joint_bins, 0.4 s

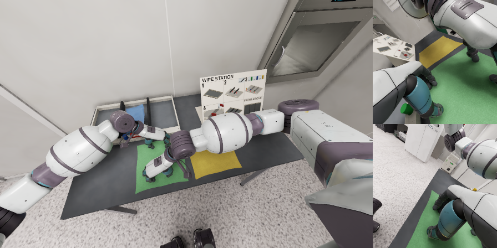R joints 81 42 -95 131 53 -49 6, 385 54 21, -1 0 -100, 5 100 0, 51, tips 22 23 153, 30 95 155, 6 95 155. L joints 62 42 -59 111 77 -66 -40, 553 39 21, 2 -1 -100, 6 100 -1, 55, tips 21 -19 154, 30 -95 155, 6 -94 154. Torso joints 485. Base. Head -15 52. Camera 184 -19 643, 60 -16 -78, -26 -97 0

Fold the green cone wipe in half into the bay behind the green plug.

128 130 128 129 129 129 126 85 128 131 128 128 123 128 128 130 128 128 127 128 128 127 128 130 74 128 127 128 128 131 128 128 132 128 128 128 128 128 128 128
